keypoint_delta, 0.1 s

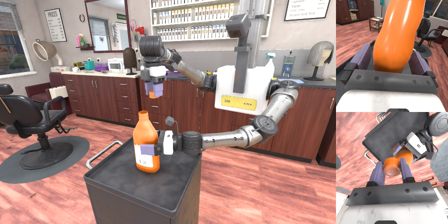R -61 170 655, 0 100 0, 69 0 -72, 39. L -93 343 564, -100 0 8, 8 0 100, 94. Base. Camera 1272, -1 36 93, 100 3 0

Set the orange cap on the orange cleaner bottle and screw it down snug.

R500500500504500496496500505 L500500500499500495500499505 B500500500
